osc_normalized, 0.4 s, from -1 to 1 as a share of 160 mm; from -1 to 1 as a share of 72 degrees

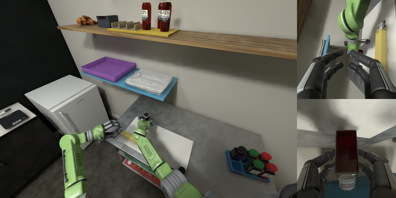R 696 0 108, 84 -17 -51, 19 98 0, 46, tips 18 -30 146, 18 32 146, -18 31 146, -18 -31 146. L 535 173 242, 46 -86 -21, -33 5 -94, 15, tips 19 15 147, 18 -15 146, -18 -15 146, -18 15 146. Base. Camera 119 0 825, 76 -2 -65, -3 -100 0

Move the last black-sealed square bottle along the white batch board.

[-0.393, -0.307, 0.038, 0.000, 0.000, 0.000, 0.51, 0.000, 0.000, 0.000, 0.000, 0.000, 0.000, 0.000, 0.000, 0.000, 0.000, 0.000, 0.000, -0.001, -0.001, 0.001, 0.000, 0.000, 0.000, 0.76, 0.000, 0.000, 0.000, 0.000, 0.000, 0.000, 0.000, 0.000, 0.000, 0.000, 0.000, 0.000, 0.000, 0.000, 0.000]
